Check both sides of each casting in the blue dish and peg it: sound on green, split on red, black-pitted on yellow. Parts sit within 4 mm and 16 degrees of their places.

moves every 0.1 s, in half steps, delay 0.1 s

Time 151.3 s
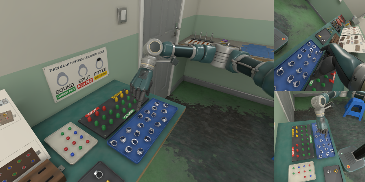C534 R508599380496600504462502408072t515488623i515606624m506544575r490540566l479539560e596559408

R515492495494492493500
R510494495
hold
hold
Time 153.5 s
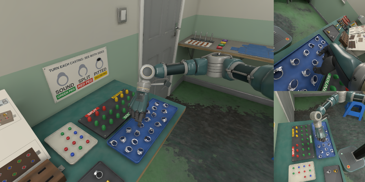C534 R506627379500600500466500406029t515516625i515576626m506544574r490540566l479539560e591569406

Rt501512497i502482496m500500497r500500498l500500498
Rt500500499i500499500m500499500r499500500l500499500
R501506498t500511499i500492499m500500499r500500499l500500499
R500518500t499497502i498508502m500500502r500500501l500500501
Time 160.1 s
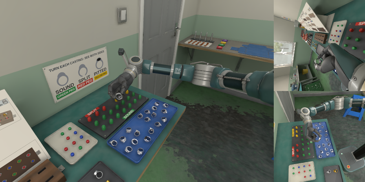C534 R481585368514497401416552486011t515527624i515562625m506544572r490540564l479539557e576578399

R448584473560520496500e485478500
R449582482564522495500e480470501
R451574494564522495500e473464498
R454566503564522495500e468464494
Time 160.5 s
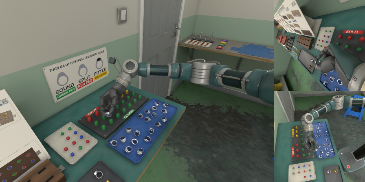C534 R470603363502537407418553519011t515527624i515562625m506544572r490540564l479539557e573574398

R457556515566522496500
R463544522566522496500
R467530528566522496500
R471520530566520496500
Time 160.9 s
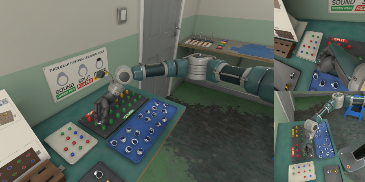C534 R460617367492574433425539553011t515527624i515562625m506544572r490540564l479539557e566566397

R475512531564520495500
R481506531560520496500
R487506527548518497500
R492510520537512499500e470490478
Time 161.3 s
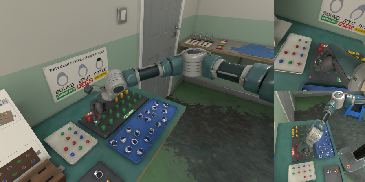C534 R454621375488596473435513575011t515527624i515562625m506544572r490540564l479539557e557559392

R496514509522508498500
R499512502
R503508499
hold
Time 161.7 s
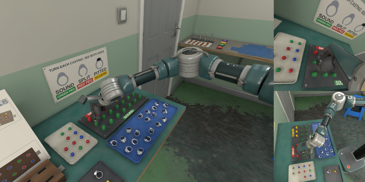C534 R453624379488599491440500580011t515527624i515562625m506544572r490540564l479539557e552558388

hold
hold
R497500497
R494502498
R494506498
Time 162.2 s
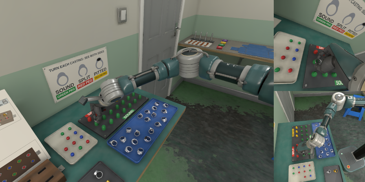C534 R453625379488599491440500580011t515527624i515562625m506544572r490540564l479539557e552559388

R498510499
R501514498
R501516498
R501516498
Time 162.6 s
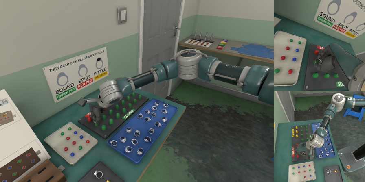C534 R452627379488599491440500580011t515527624i515562625m506544572r490540564l479539557e551560387

R501516498
R501512496
R501508496
hold
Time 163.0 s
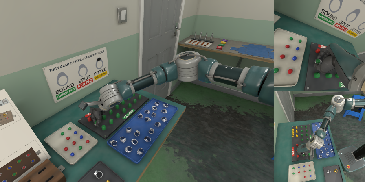C534 R452631379488599491440500580011t515527624i515562625m506544572r490540564l479539557e551562387

hold
hold
R501496498t500502500i500499500
R501494498t500499500i500499500
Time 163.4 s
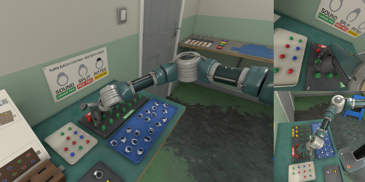C534 R452631379488599491440500580011t515527624i515562625m506544572r490540564l479539557e551563387

R501492498i500501500
R503488499t500498500i500502500
R503476499t500498500i500503500
R505466498500498500500t500496500i500506500
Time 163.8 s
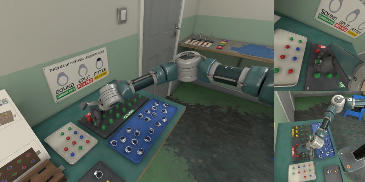C534 R452630379488599491440500580013t515526624i515563626m506544572r490540564l479539557e551562387

R520466493503486499500t501498500i500506500m500500501r500500501l500500501
R543472489505472498500m500500502r500500502l500500502e540478535
R565482487505458498500t500501500e561478548
R581494485506448496500e575484551
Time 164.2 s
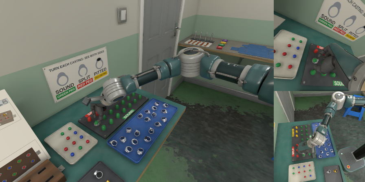C534 R456623379490599492432499573019t515523624i515570626m506544573r490540565l479539558e556558391

R592498480509440495500e585484551
R597504478509438495500
R594508479509438495500
R588512483509442495500
